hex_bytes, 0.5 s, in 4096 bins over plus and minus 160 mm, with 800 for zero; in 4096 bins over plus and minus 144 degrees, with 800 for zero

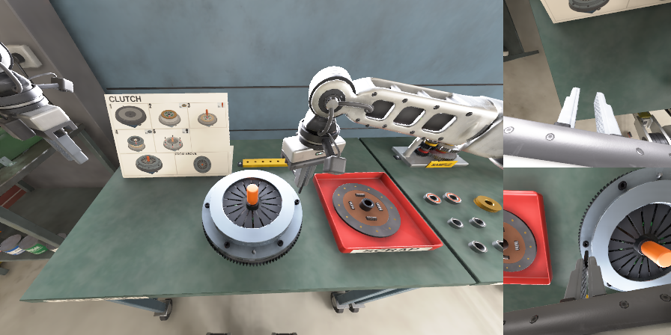R 121 310 264, 0 100 0, -96 0 -28, 5. L -418 262 299, 1 100 0, 94 -1 -34, 24. Base. Head 0 45. Camera 494, 0 71 71, 100 0 0

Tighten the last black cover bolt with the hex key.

7FF80998E80280378DFFF800800800800800800C8E800800800800800
